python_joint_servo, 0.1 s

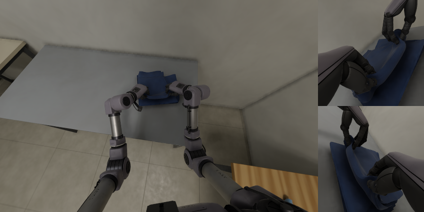R joints 18 -7 109 25 -86 -34, 561 -133 82, 19 16 -97, 72 65 25, 4, tips 15 52 121, 22 69 126, 5 73 124, -13 68 121, -32 67 110. L joints 19 -6 95 -153 71 146, 575 26 82, 20 -21 -96, -78 56 -29, 4, tips 15 -41 123, 21 -59 127, 5 -60 125, -12 -59 120, -29 -53 110. Torso joints 399. Base. Head -8 66. Camera 219 -8 689, 40 -6 -91, -14 -99 0
right.servo_j([0.322, -0.117, 1.909, 0.443, -1.506, -0.599])
right.gripper.move(0.004)
right.move_thumb(0.015, 0.052, 0.121)
right.move_index(0.022, 0.069, 0.126)
right.move_middle(0.005, 0.073, 0.124)
right.move_ring(-0.013, 0.068, 0.121)
right.move_little(-0.032, 0.067, 0.110)
left.servo_j([0.336, -0.096, 1.659, -2.673, 1.238, 2.543])
left.gripper.move(0.004)
left.move_thumb(0.015, -0.041, 0.123)
left.move_index(0.021, -0.059, 0.127)
left.move_middle(0.005, -0.060, 0.125)
left.move_ring(-0.012, -0.059, 0.120)
left.move_little(-0.029, -0.053, 0.110)
torso.move(0.399)
base.move(0.000, 0.000, 0.000)
head.move(-0.139, 1.152)

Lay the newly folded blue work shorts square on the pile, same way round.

right.servo_j([0.299, -0.116, 1.923, 0.440, -1.494, -0.599])
right.gripper.move(0.000)
right.move_thumb(0.019, 0.072, 0.109)
right.move_index(0.020, 0.048, 0.120)
right.move_middle(0.005, 0.071, 0.124)
right.move_ring(-0.013, 0.065, 0.120)
left.servo_j([0.312, -0.100, 1.682, -2.676, 1.242, 2.540])
left.gripper.move(0.000)
left.move_thumb(0.019, -0.067, 0.110)
left.move_index(0.019, -0.035, 0.117)
left.move_middle(0.005, -0.053, 0.121)
left.move_ring(-0.012, -0.057, 0.120)
left.move_little(-0.030, -0.052, 0.110)
